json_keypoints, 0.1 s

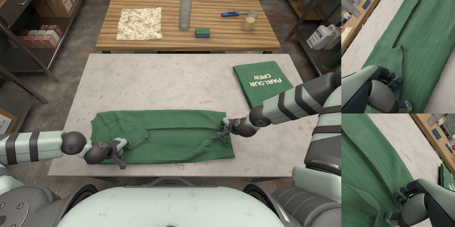R 386 -251 26, -21 0 -98, 98 0 -21, 32, tips 13 17 104, 18 62 105, 3 61 105, -10 62 102. L 283 203 32, -24 1 -97, -94 26 24, 40, tips 13 -13 104, 18 -66 105, 3 -65 105, -11 -66 102. Base. Head 0 62. Camera 118 0 721, 47 0 -88, 0 -100 0
{"right": {"points": [411.2, -251.2, 143.6, 360.3, -251.0, 31.9, 411.0, -251.2, 20.9], "thumb": [12.6, 17.0, 104.4], "index": [17.9, 61.6, 105.4], "middle": [3.4, 61.3, 105.3], "ring": [-10.4, 61.7, 101.8]}, "left": {"points": [312.4, 202.3, 148.4, 255.0, 210.8, 39.1, 311.5, 195.4, 24.8], "thumb": [12.8, -12.7, 104.4], "index": [17.5, -65.7, 105.3], "middle": [3.0, -65.4, 105.2], "ring": [-10.8, -65.7, 102.2]}, "base": [0.0, 0.0, 0.000], "head": [-0.002, 1.082]}

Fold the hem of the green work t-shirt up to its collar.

{"right": {"points": [406.3, -251.6, 144.1, 355.2, -250.9, 32.5, 405.9, -250.5, 21.4], "thumb": [12.5, 17.1, 104.5], "middle": [3.4, 61.2, 105.3], "ring": [-10.4, 61.8, 101.8]}, "left": {"points": [305.5, 201.2, 149.0, 248.2, 209.2, 39.6, 304.3, 193.2, 25.5], "thumb": [12.9, -12.7, 104.4], "index": [17.5, -65.5, 105.2], "middle": [3.0, -65.2, 105.2], "ring": [-10.8, -65.8, 102.2]}, "base": [0.1, 0.0, 0.000], "head": [-0.002, 1.080]}
